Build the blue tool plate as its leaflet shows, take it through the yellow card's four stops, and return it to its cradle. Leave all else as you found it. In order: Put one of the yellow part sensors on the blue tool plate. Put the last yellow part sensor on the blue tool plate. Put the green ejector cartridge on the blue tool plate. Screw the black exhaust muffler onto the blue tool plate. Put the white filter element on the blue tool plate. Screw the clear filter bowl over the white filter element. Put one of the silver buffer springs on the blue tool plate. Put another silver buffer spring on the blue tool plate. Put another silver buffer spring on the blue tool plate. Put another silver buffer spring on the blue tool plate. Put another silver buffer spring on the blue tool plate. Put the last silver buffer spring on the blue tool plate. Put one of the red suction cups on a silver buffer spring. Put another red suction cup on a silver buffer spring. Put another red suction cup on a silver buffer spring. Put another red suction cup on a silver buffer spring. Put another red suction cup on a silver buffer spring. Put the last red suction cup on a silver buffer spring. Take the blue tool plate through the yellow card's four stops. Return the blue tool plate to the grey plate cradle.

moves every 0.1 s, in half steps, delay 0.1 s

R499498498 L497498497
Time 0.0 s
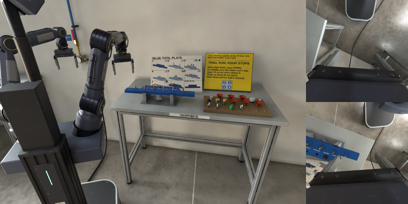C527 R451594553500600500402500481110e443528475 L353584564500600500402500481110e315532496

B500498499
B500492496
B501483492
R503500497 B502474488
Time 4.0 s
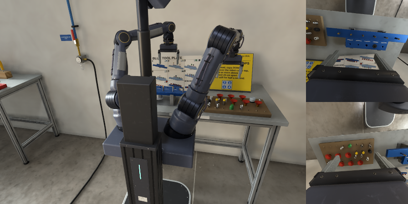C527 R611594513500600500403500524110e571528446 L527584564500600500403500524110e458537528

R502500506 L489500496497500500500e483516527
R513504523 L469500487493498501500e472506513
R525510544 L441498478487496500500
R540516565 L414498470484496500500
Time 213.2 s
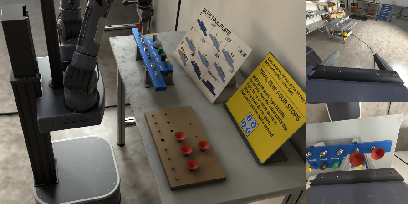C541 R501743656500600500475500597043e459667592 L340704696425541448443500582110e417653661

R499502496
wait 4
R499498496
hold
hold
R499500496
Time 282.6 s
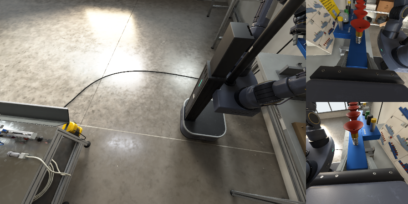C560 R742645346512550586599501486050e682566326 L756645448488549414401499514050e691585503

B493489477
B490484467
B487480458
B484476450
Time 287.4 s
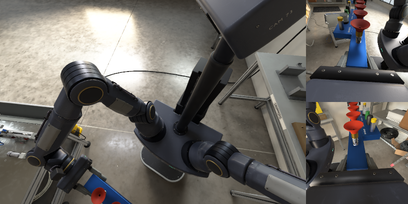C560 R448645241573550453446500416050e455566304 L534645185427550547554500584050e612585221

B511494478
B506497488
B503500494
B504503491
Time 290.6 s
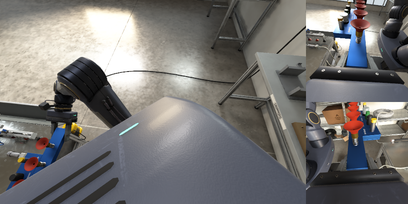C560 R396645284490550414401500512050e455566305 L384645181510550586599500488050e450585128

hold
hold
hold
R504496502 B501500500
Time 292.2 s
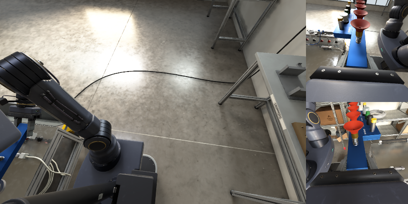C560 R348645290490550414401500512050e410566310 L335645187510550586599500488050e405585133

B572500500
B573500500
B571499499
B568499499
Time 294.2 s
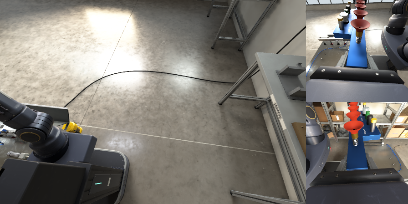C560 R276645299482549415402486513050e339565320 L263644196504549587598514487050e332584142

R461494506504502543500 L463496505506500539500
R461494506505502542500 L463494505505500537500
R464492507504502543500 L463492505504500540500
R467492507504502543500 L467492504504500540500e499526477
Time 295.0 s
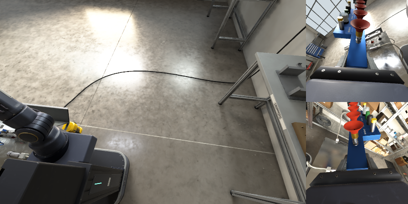C560 R262644300456537418426434510050e337567323 L249644198479538590574566490050e334592135

R497488499504502540500 L501490497505500537500
R498486497504502540500 L500488496505500537500
R498486497503502541500 L500486496505500537500
R500484496503502541500 L500484496505500537500e518546469
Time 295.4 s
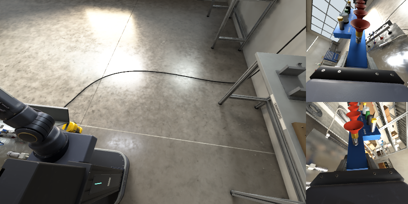C560 R261643299447526419447416507050e338567325 L249642197469527591553584493050e338597130

R500484496503502541500 L500484493505500537500e517552468
R500482493504502540500 L502484492505500537500e515550471
R500482493504502540500 L500484493505500537500e512550474
R500482493504502540500 L500484493505500537500e511552476
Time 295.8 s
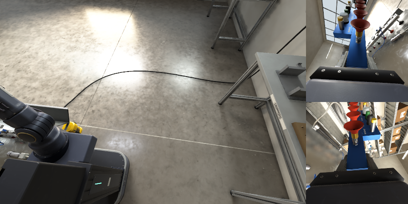C560 R261640298441513420473404504050e337568326 L248639196464514592527596496050e342607124

R499482491503502541500 L501482490505500537500
R500480488503500541500e473510498 L502480489506500539500
R501478490503500541500 L503480491505500537500
R503480491502500539500 L503480491505500537500
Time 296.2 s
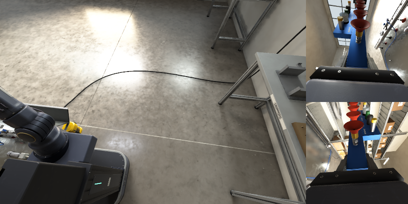C560 R260637296439499420501400500050e333570327 L248636193461500592499600499050e344618119

R505480490502502539500 L506480491505500537500
R509478487503500541500 L508480490505500537500
R510478486503500541500 L511480488505500537500
R511478488503500538500 L511480488505500537500
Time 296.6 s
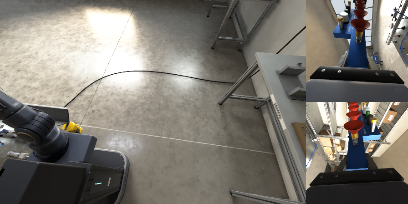C560 R261634293442485420529404497050e328572328 L248633191463486592471596503050e345631116

R513480487503500538500 L514480489505500537500
R514480489502500539500 L515480490505500537500
R514482489502500539500 L517480489505500537500
R516480487503500538500 L515480490505500537500
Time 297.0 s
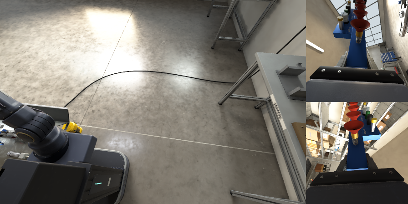C560 R263630290448472420554416494050e324575328 L251630188469474591446584506050e345643115

R518480488504500540500e494514520 L518482491505500537500
R518482488503500538500e501516535 L518482491505500537500
R518482491503500538500e502518537 L519482493505498537500
R518484491503500538500e501520535 L519484493505498537500
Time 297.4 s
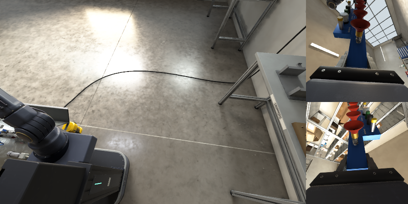C560 R266627288457461418576435491050e323578332 L254627185478463590424565509050e344653116

R518484491504500540500e499520532 L517486494505500537500
R518486491503500538500e497518528 L517486494505500537500
R516486492503500538500e498520530 L516486495504498536500
R516488492503500538500e501522531 L516488495505498537500
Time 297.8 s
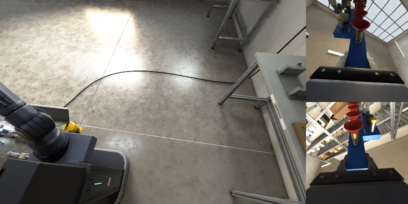C560 R270625286470454417591460489050e323581339 L258625183490455589409541511050e340662118

R516490495503502538500e498522527 L515488497505500537500
R514490496503500538500e498522527 L513490499505498537500
R511490498503500538500e502524532 L512490500505498537500
R511494498504502536500e502526532 L507494500504500533500
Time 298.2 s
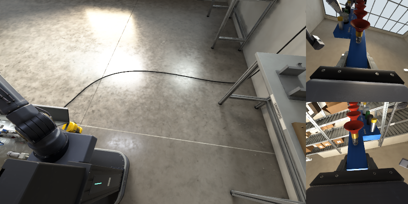C560 R272623284484450415599487489050e322586345 L260624182503451587402513511050e335669120

R507494500502500522500e502518522 L504494502501500521500
L502494503502498506500
L504494502
hold
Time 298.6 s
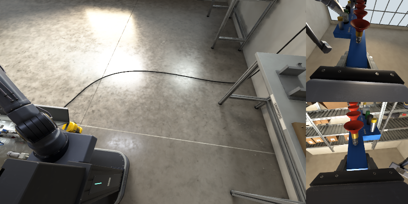C560 R273623284490450414599501488050e323590350 L261623182510450586401499512050e330672123

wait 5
R503496501501500497500 L502494503
hold
hold
hold
L501494502
hold
hold
hold
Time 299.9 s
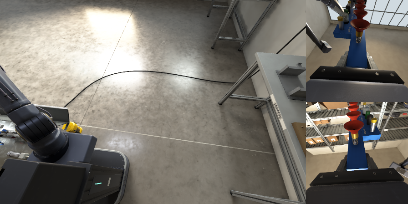C560 R273623284490450414599500488050e323590350 L261623182510450586401500512050e330672122

hold
R479496501501498497500 L484494505500496500500
R454496503501496497500 L466494506500494500500
R428498506501496497500 L440494510500492500500
R414496508501496497500 L427494512
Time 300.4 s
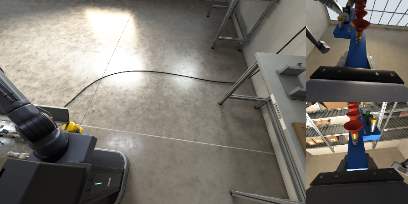C560 R266623285491450414599500490050e320592350 L256623182509450586401500510050e328671123

R407496510501496497500 L419494512502492499500
R404494510502496496500 L419494512
R404494510501496497500 L418494513502492499500
R406496509502496499500 L418494513
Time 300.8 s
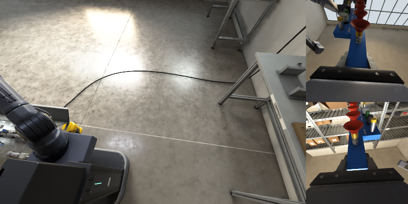C560 R246623287494450414600500493050e311600348 L239623184507450587400500508050e314668128

R406496509501496497500 L417494511502494499500
R406494509501496497500 L419492512501492497500
R416494509501496497500 L431492511
R428494506501496497500 L442492509502492499500
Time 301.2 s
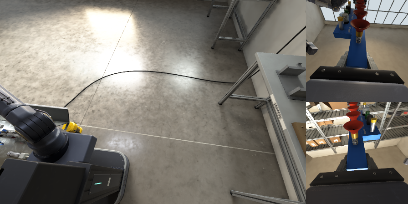C560 R226623289496450414600500496050e299613344 L222623186504451587400500505050e299663136

R448494505501496497500 L461492506
R468492502 L479492504502494499500
R487492501502498499500 L493492504502494499500
hold
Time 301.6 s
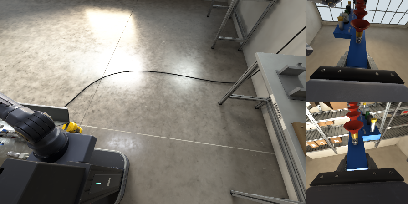C560 R216623290498450413600500498050e291624338 L214624187502451587400500502050e291660143

hold
hold
hold
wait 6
R512496518499504498500 L498492523502500499500
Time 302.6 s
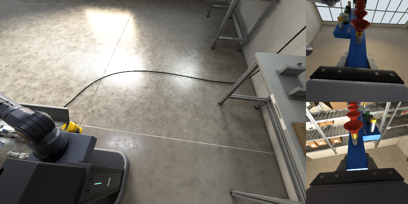C560 R216623290499450413600500499050e291626337 L214623187502451587400500502050e291660143

R520496542499506498500e515486524 L494492547502504499500
R527494571500508500500e519486533 L495492577502506499500
R528494584500508500500e521492536 L498494589502504499500
R530496590502508499500 L500494595502504499500
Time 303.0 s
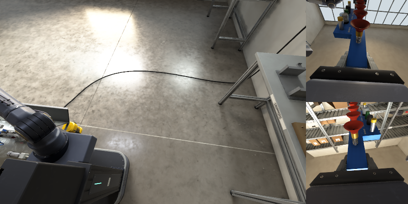C560 R219623300495450414600500494050e294623341 L213623197505451587400500506050e289660146

R528494591502508499500 L498494596502506499500e471514540
R528494591502508499500 L496494598502506499500
R528496591500508500500 L497494599502504499500
R530496590500508500500e524522541 L499492598502504499500
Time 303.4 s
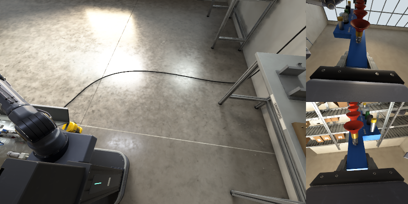C560 R224623319490450414599500488050e300622350 L212623217510450586401500512050e284662153

R529496589499508498500e525526539 L498492596502504499500
R527494578501508497500e521520532 L496494586502504499500
R525494565502508499500e516512525 L494494573503504498500
R523494543502508499500e517502522 L492494550502504499500
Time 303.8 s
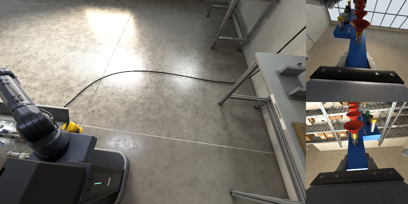C560 R229623338485450415598500483050e306626358 L211623236515451586402500517050e278663163

R521496522501508497500e517496520 L493492530502504499500
R513496506e510496512 L494494513
Re499500503
hold
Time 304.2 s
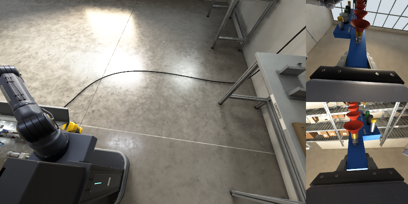C560 R232623343481450416598500478050e311625361 L210623242519451585402500522050e275661170

hold
hold
hold
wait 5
R520494494502498499500 L524494496502494499500
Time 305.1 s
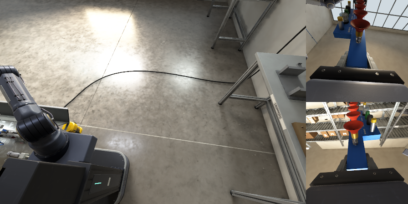C560 R232624343481450416598500479050e311625361 L210623242519451585402500522050e274661170

R541494493502496499500e530488524 L551494494502492499500
R566494488502496499500e552476536 L578494488
R580494487502496499500e565474539 L590494488502492499500
R586494485502496499500e569474537 L598496487
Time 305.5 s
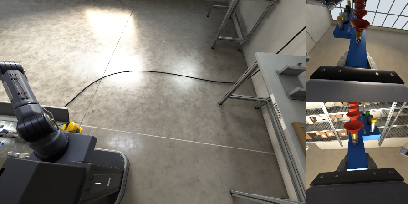C560 R241624342483450415598499481050e317622366 L221623240516450585402500519050e280666160

R584494486502496499500e571480533 L597496488500492500500
R587496487500496500500e573488532 L598496487
R587496487502496499500e573492529 L598498487500494500500
R587494487502496499500e574496526 L599498488500492500500
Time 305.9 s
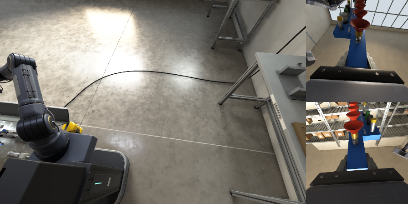C560 R259624339485449415599499483050e333617373 L241623237514450586401500516050e293673146

R584494486502496499500e571498521 L597498488
R577496486502496499500e561494513 L590498488500492500500
R563494488502496499500e548494507 L577496491
R542496492500496500500e528502506 L555496493500492500500
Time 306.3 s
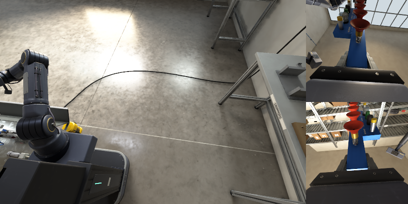C560 R275623337488450414599499486050e349616377 L261623235511450586401500513050e307678136

R525496494500496500500e515506505 L536498496
R509496496 L516496499
R505496497502498499500
hold
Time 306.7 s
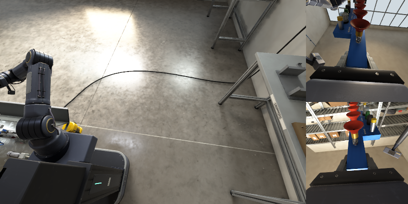C560 R279623337490450414599500488050e354616378 L267623234510450586401500512050e314680133

L500496500
hold
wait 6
R501496494499498484500 L499496498498496482500
R498496494497498466500 L498498497497496466500
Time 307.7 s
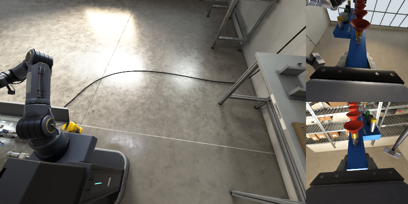C560 R279623337489450414599499488050e354616378 L267623234510450586401501512050e314680133

R499498491496500460500 L497498495496496460500
R497498488496500460500 L496500491496496460500
R496500486496500460500 L495502489496496460500
R496502483497500459500 L496504486496496460500
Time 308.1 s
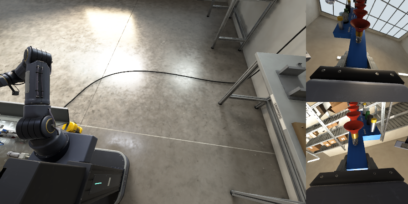C560 R278624335476452416595472489050e357611376 L266624233496452587405528511050e319677128

R497504481496500460500 L496504483495496458500
R498506478496500460500 L495504482494496461500
R496504476496500460500 L496506479494498461500
R498506475496500460500 L496508479494498461500
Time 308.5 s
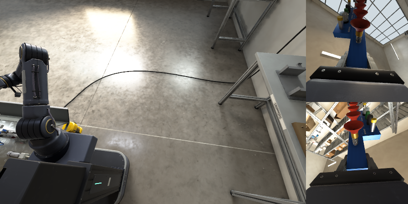C560 R277626332463458417583445490050e360603373 L265625229483458589417555510050e327670123

R498508475497500462500 L498508478494498461500
R497510473496500460500 L498508475494498461500
R498510471496498460500 L497510473493498459500
R498510471496498460500 L499510472494498461500
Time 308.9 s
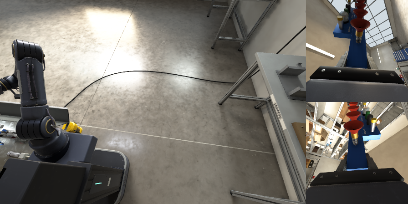C560 R276629327452467419565424493050e361596368 L264628224472467590435576507050e335659118

R498510468497500459500 L498512471494498461500
R498510468496500460500 L499512469494498461500
R498512468496500460500 L499512469494498461500
R499512469496500460500 L499510472494498461500
